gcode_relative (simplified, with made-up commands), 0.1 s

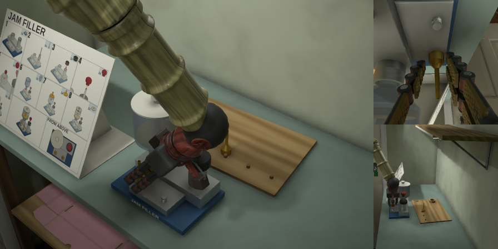R 620 5 69, -19 57 -80, -95 -32 0, 36. Camera 282 -686 810, 44 66 -62, 83 -55 0

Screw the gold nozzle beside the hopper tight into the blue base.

G91 G1 X0.0 Y0.0 Z0.0 A0.0 B0.0 C0.0 S18.9
